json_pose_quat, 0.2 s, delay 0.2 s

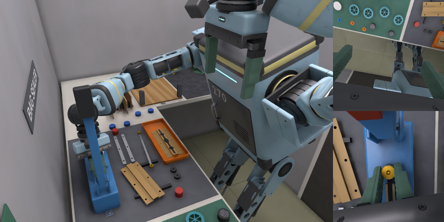R 592 3 928, -5 34 -94, 98 18 1, 18. L 335 289 1344, 0 0 -100, 0 -100 0, 110. Base. Camera 592 634 1529, -31 -79 -53, -93 37 -1
{"right": {"position": [0.592, 0.003, 0.928], "rotation": [0.130, -0.630, -0.757, -0.117], "gripper": 0.018}, "left": {"position": [0.335, 0.289, 1.344], "rotation": [0.000, -1.000, 0.000, 0.000], "gripper": 0.110}, "base": [0.000, 0.000, 0.000]}

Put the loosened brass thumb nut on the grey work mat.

{"right": {"position": [0.592, 0.003, 0.933], "rotation": [0.144, -0.533, -0.828, -0.098], "gripper": 0.000}}
